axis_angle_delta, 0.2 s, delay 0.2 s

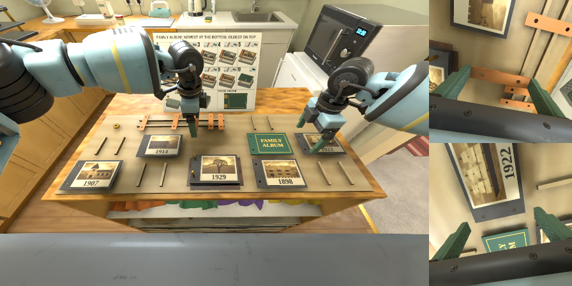R 507 -320 60, -2 -2 -100, -100 -1 2, 106. L 552 69 81, 2 0 -100, 100 1 2, 95. Base. Head 0 52. Camera 184 0 437, 62 0 -79, 0 -100 0

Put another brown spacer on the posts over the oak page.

right position: 0.0 0.0 0.0
left position: -9.5 -0.3 1.2; rotation: -0.01 0.99 0.11 0.5; gripper: 9.0
base: 0.0 0.0 0.0
head: -0.1 -0.1
